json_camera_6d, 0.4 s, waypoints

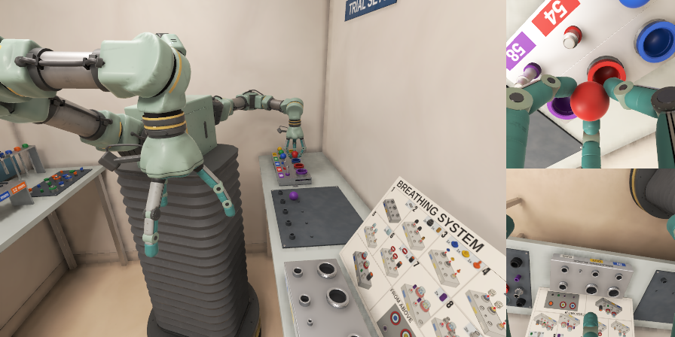R -122 83 452, 5 92 39, 31 -39 87, 142, tips 0 -82 147, 71 41 147, -71 41 147. L 214 -74 1345, 6 92 39, 12 -39 91, 30, tips 0 22 146, 20 -12 146, -21 -11 146. Base. Camera 583, -5 -92 -39
{"right": {"position": [-0.122, 0.083, 0.452], "rotation": [-0.948, -0.077, 0.308, 0.313, -0.387, 0.867], "gripper": 0.142, "thumb": [0.000, -0.082, 0.147], "index": [0.071, 0.041, 0.147], "middle": [-0.071, 0.041, 0.147]}, "left": {"position": [0.214, -0.074, 1.345], "rotation": [-0.991, 0.007, 0.133, 0.119, -0.391, 0.912], "gripper": 0.030, "thumb": [0.000, 0.022, 0.146], "index": [0.020, -0.012, 0.146], "middle": [-0.021, -0.011, 0.146]}, "base": [0.000, 0.000, 0.000]}

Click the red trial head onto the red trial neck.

{"right": {"position": [-0.122, 0.084, 0.451], "rotation": [-0.948, -0.078, 0.308, 0.313, -0.387, 0.867], "gripper": 0.142, "thumb": [0.000, -0.082, 0.147], "index": [0.071, 0.041, 0.147], "middle": [-0.071, 0.041, 0.147]}, "left": {"position": [0.166, -0.071, 1.355], "rotation": [-0.948, -0.077, 0.310, 0.315, -0.386, 0.867], "gripper": 0.015, "thumb": [0.000, 0.011, 0.141], "index": [0.004, -0.004, 0.139], "middle": [-0.005, -0.004, 0.139]}, "base": [0.000, 0.000, 0.000]}
